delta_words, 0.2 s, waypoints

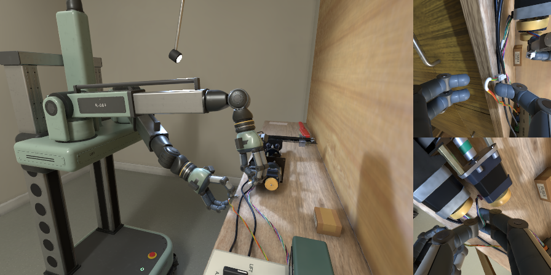R 146 307 627, 20 93 -30, 57 -35 -74, 0, tips 0 -2 144, 12 1 146, -12 2 145. L 70 379 623, 80 44 -41, 29 -88 -36, 32, tips 0 25 129, 12 -24 130, -12 -24 130. Camera 1224, 0 27 96, 100 0 0

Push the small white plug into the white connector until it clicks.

R right 0t500507497i500492496m500493497 L right 2 up 3 near 2 tipnear 6 ccw 3 tipleft 1 close 5t500501500i500505500m500505500
